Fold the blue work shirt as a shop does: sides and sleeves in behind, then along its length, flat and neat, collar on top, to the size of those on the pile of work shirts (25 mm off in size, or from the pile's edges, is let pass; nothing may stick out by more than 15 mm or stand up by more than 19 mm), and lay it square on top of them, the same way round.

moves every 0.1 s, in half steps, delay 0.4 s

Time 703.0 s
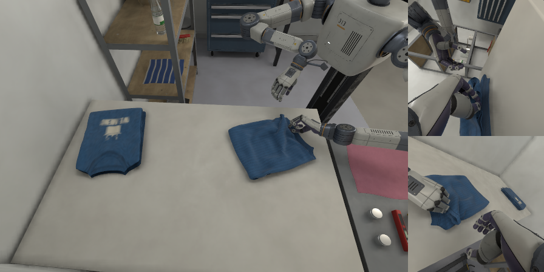C558 R593690422501600492423495436047t515516624i521578626m504578625r488578621l472580609e554647503 L599710386428569502533537413000t514459623i517448625m506456567r491460560l479461554e715662339

Lm500500503l500500503
L500504500m500500503r500500503
Lt501502500m500500503r500500502l501501502
Lr500500502
Lm500500502
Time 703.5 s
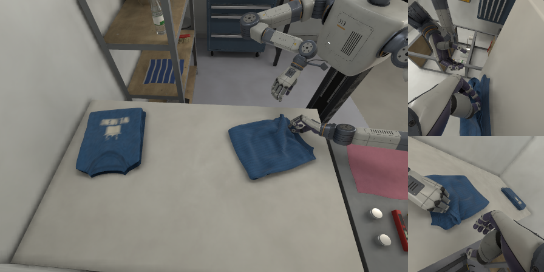C558 R593690422501600492423495436047t515516624i521578626m504578625r488578621l472580609e554647503 L599709386428569502533537413000t514459624i517446625m506456568r490459561l478460555e715662339

Ll500500501
L498504500r500500501
Lm500500501
Lt502502501
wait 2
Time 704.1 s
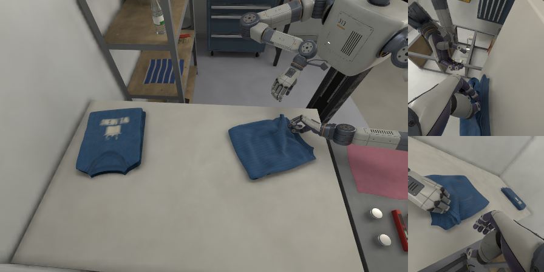C558 R593690422501600492423495436047t515516624i521578626m504578625r488578621l472580609e554647503 L599710386428569502533537413000t513460623i517446625m506456572r490459563l479461557e715662340

Li503492501
hold
Li503492500
Li502492500
Li501492500
Li501490500
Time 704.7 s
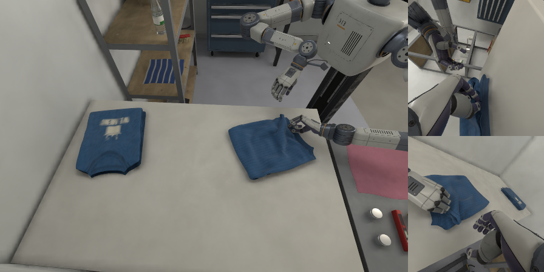C558 R593690422501600492423495436047t515516624i521578626m504578625r488578621l472580609e554647503 L599710386428569502533537413000t513459623i517445625m506456573r490459564l479461558e715662340

Li501490500
Li501491500
Li500495500
hold
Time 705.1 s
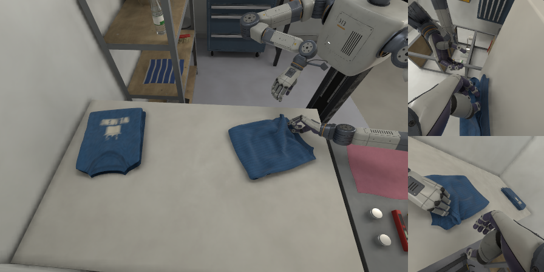C558 R593690422501600492423495436047t515516624i521578626m504578625r488578621l472580609e554647503 L599710386428569502533537413000t513459623i520432625m506456573r490459564l479461558e715662340

hold
L500504502498496498500
L498504502497490495500
L498504502495490495500
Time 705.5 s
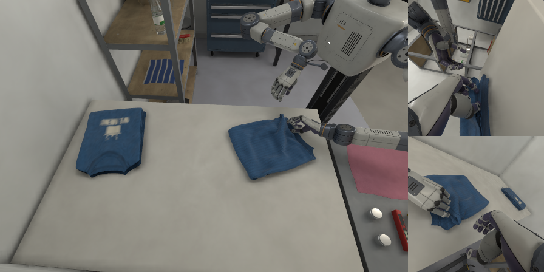C558 R593690422501600492423495436047t515516624i521578626m504578625r488578621l472580609e554647503 L599710386428569502533537413004t513459623i521423625m506456573r490459564l479461558e715662340

L498504502497492495500
L497500504500494498500
L495496513502496500500e466460479
L496498511500494500500
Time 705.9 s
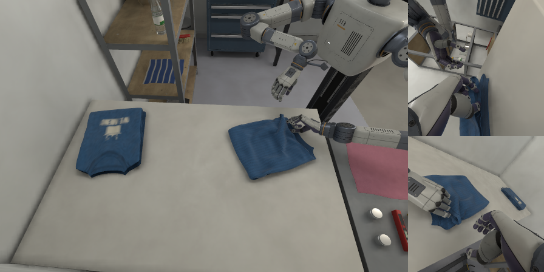C558 R593690422501600492423495436047t515516624i521578626m504578625r488578621l472580609e554647503 L599710386429570498538535414004t513459623i521423625m506456573r490459564l479461558e714659338

R498500500498498500500 L499502496496488497500e452436476
L501506494493482493500
R500500500500500500500 L500506498492480490500
L500506500491484492500
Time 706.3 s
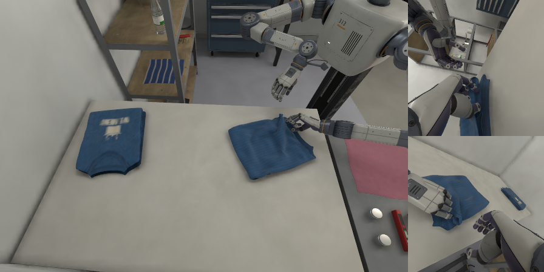C558 R593690422501600492423495436047t515516624i521578626m504578625r488578621l472580609e554647503 L599709388430571494541534416006t514460624i521423625m506456573r490459564l479461558e708652334

R500500500 L500506500495488495500
hold
L500502498498498498500
hold
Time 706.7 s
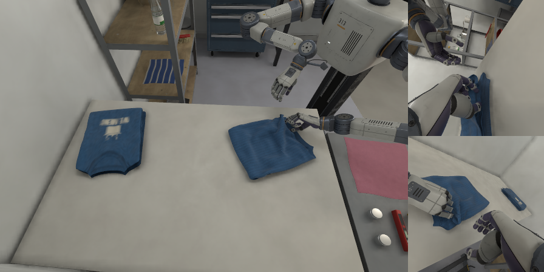C558 R593690422501600491424495436047t515516624i521578626m504578625r488578621l472580609e554647503 L598710387435573481554527420005t514460623i521422625m506456573r490459564l479461558e695638329

hold
Li500493500
Li500490501
Li500487500
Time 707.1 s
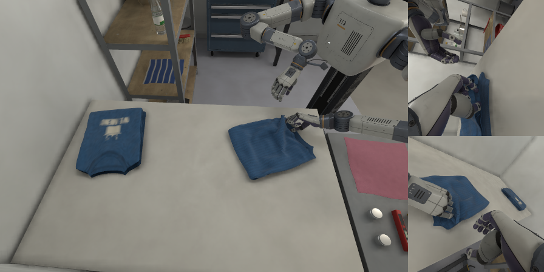C558 R593690422501600491424495436047t515516624i521578626m504578625r488578621l472580609e554647503 L599710386436574478557525422005t514459623i521422625m506456573r490459564l479461558e693637329

Li500489500
Li500491499
Li500492499
Li500493499
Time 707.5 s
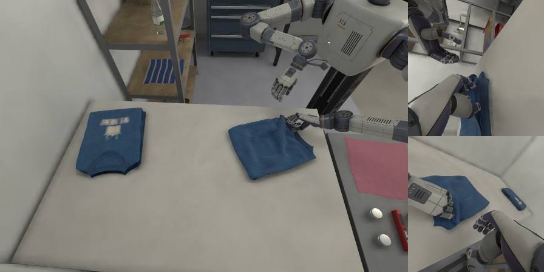C558 R593690422501600491424495436047t515516624i521578626m504578625r488578621l472580609e554647503 L599710386437574478557525422009t514459623i521414626m506456573r490459564l479461558e693636329

hold
Li500496500
hold
Li500496499
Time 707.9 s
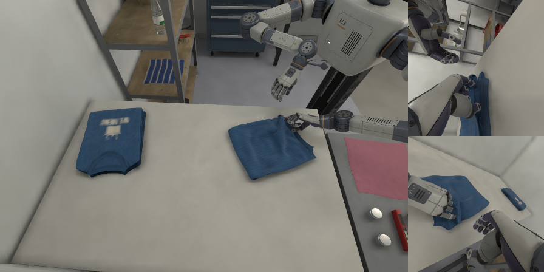C558 R593690422501600491424495436047t515516624i521578626m504578625r488578621l472580609e554647503 L599710386437574478557525422014t514459623i521403625m506456573r490459564l479461558e693636329

Li501494499
hold
Li500496499
Li500497499
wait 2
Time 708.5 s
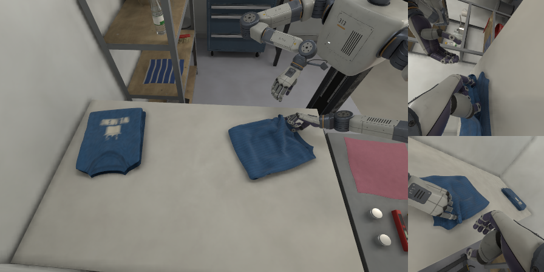C558 R593690422501600491424495436047t515516624i521578626m504578625r488578621l472580609e554647503 L599710386437574478557525422019t514460623i521394624m506456573r490459564l479461558e693636329

hold
Lt501504501m500500501
Lt501515503i500501500m499500513r500503506l500500502
Lt501532504i500503501m498485537r499498530l502504515
Lt502540502i500503501m498454548r497470553l499489541
Lt504541498m499442535r497437547l493455546
L500508498t502531497m500455513r498438523l491435525
Lt505524496m500480501r500469503l494453504
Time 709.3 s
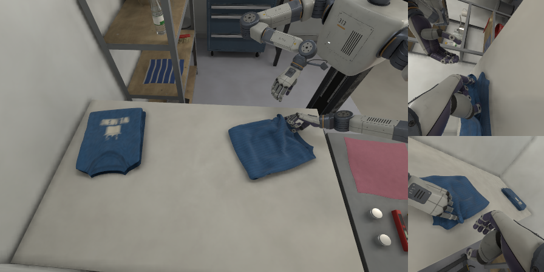C558 R593690422501600491424495436047t515516624i521578626m504578625r488578621l472580609e554647503 L599710387436574478557525422030t512469625i522392623m505455591r490463576l479463563e693636329

Lt512520496m500492499r501488498l500479495
Lt516517496l501492496
Lt518514497r500496499
Lt516510498
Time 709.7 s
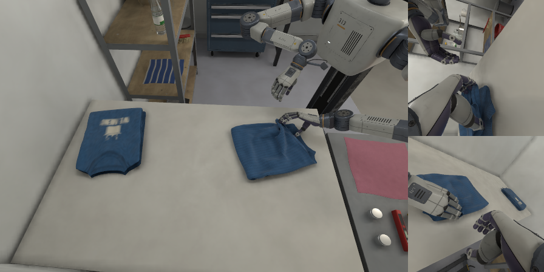C558 R593690422501600491424495436047t515516624i521578626m504578625r488578621l472580609e554647503 L598710387436574477556525421093t504503624i521394624m504397626r487398623l471404606e693636329

Lt516508498
Lt520506498
Lt522505498
Lt522503499
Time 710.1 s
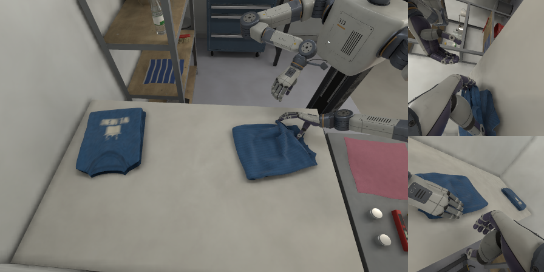C558 R593690423501600491424495436047t515516624i521578626m504578625r488578621l472580609e554647503 L598709387436574477556524421096t506514621i521394624m504394625r488394622l472396603e692636329

Lt523502499
Lt520501500
Lt521500500
Lt519499501
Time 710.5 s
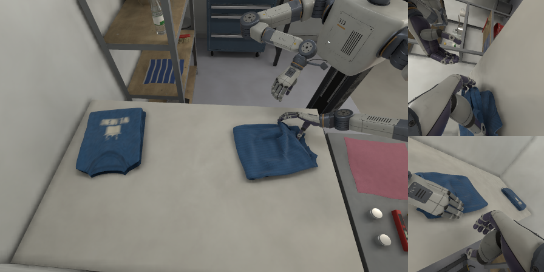C558 R593690423501600491424495436047t515516624i521578626m504578625r488578621l472580609e554647503 L598709386436573476556523421096t509516621i521394624m504394625r487394621l472396602e692635329

Lt519498501
hold
Lt518497501
Lt517496502
Lt516495502
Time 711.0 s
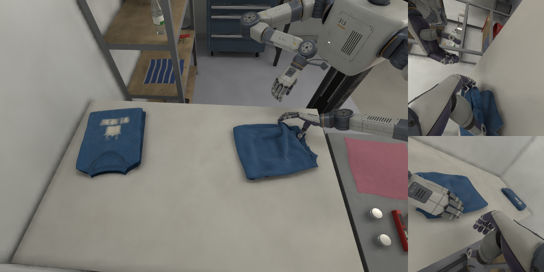C558 R593690423501600491424495436047t515516624i521578626m504578625r488578621l472580609e554647503 L598709386437574476556523421096t509516621i521394624m504393625r487394621l472396602e692635329

Lt515494502
Lt515493503
Lt515493503
Lt515492503
Lt516491503
L498508502508500502500t516490503
Lt516490504
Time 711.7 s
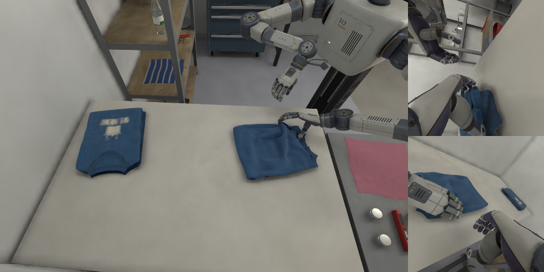C558 R593690422501600491424495436047t515516624i521578626m504578625r488578621l472580609e554647503 L599709386437574476557522421096t508514621i521394624m504393625r487394621l472396602e692635329

hold
L495508505t516492503
L494506507t517493502
L494504509t517494502
L493504513t516495501
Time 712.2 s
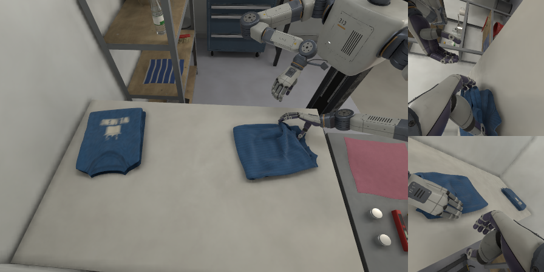C558 R593690422501600491424495436047t515516624i521578626m504578625r488578621l472580609e554647503 L599709386437574476557523421096t507512622i521394624m504393625r487394621l472396602e692635329

L493504515t515496501
L493504515t514497501
L493506515t512498501
L492504517
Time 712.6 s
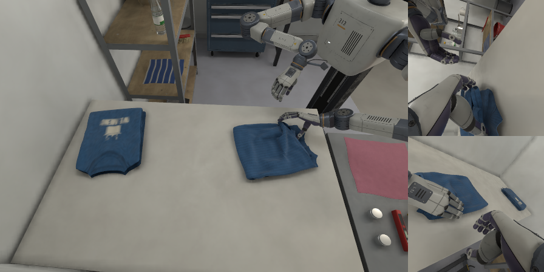C558 R593690422501600491424495436047t515516624i521578626m504578625r488578621l472580609e554647503 L598709387437574476557523421096t509511622i521394624m504393625r487394621l472396602e692635329

L492504519
L492504519t512498500
L492504519
L492504517
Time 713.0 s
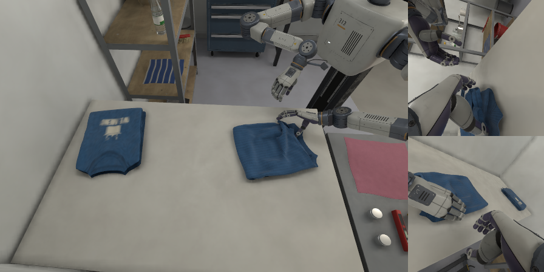C558 R593690422501600491424495436047t515516624i521578626m504578625r488578621l472580609e554647503 L597709389437574476557523421096t511510623i521394624m504393625r487394621l472396602e689635329

L492506517t509498501
L493504515
L495504513t505496501
L496504511t506495501
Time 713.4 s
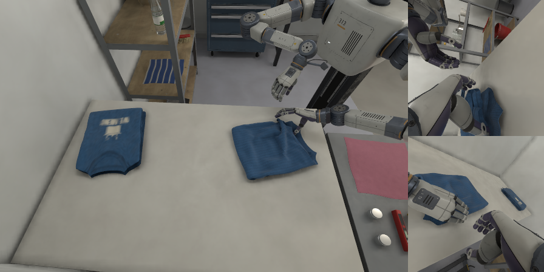C558 R593690422501600491424495436047t515516624i521578626m504578625r488578621l472580609e554647503 L596708392437574476557524421096t513510622i521394624m504393625r487394621l472396602e685635329

L496504509t505496501
L496504507t506498501
Lt506498501
hold
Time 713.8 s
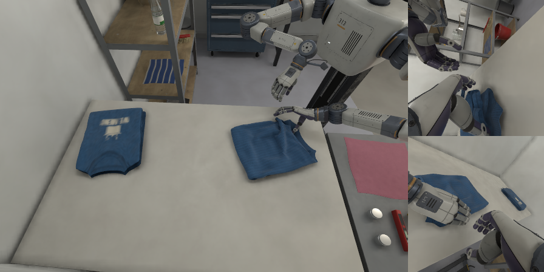C558 R593690422501600491424495436047t515516624i521578626m504578625r488578621l472580609e554647503 L594708395437574477557524421096t512510622i521394624m504393625r487394621l472396602e681635329

Lt507497501
hold
hold
hold
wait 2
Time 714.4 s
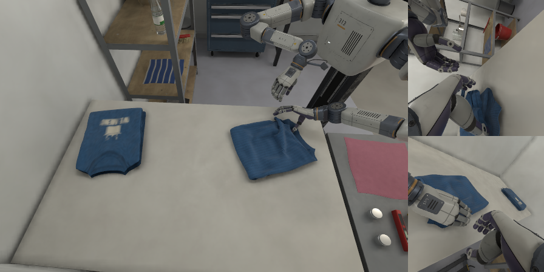C558 R593690422501600491424495436047t515516624i521578626m504578625r488578621l472580609e554647503 L594708395437574477557524422096t512510622i521394624m504393625r487394621l472396602e681636330

hold
hold
hold
hold
Lt507497501
hold
hold
Lt508497501
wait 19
Lt508498501
hold
hold
hold
hold
Lt509497501
hold
hold
hold
hold
hold
R498502502 L501498504
R497502505 L503492505
R496500509 L507484506
R498498512 L511478504
R498496512 L514476503t498501501
R498496510 L516478501t495503500
R496496507 L514484501
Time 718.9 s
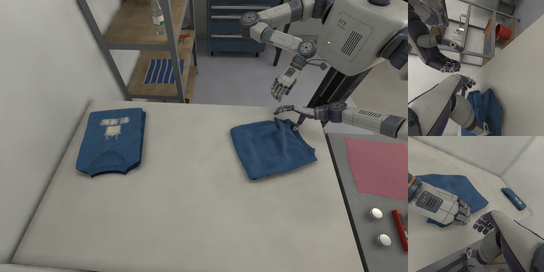C558 R593690423501600491423495436047t515516624i521578626m504578625r488578621l472580609e554647504 L595707396437574478557525422096t520508623i521394624m504393625r487394621l472396602e681635329

R497494505 L512488500t497503499
hold
L502498500
hold
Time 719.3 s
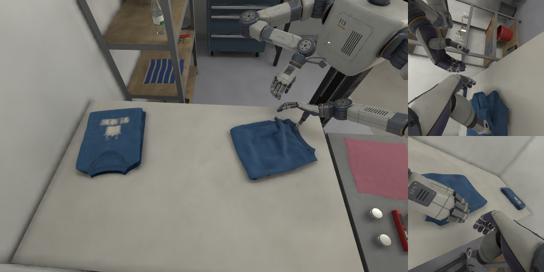C558 R592689425501600491424495436047t515516624i521578626m504578625r488578621l472580609e554647506 L598702396437574478557526422096t517510624i521394624m504393625r487394621l472396602e684632329

hold
L506498493502504500500t500487502i500511502m500507500r500508500l500505503
L513496488504508501500t500483502i500517502m500512500r500513500l500509505
L515494485506510501500t500485501i500515501m500512500r500512500l500509504
L515494485508510502500t500489500i500511500m500512500r500512500l500509504
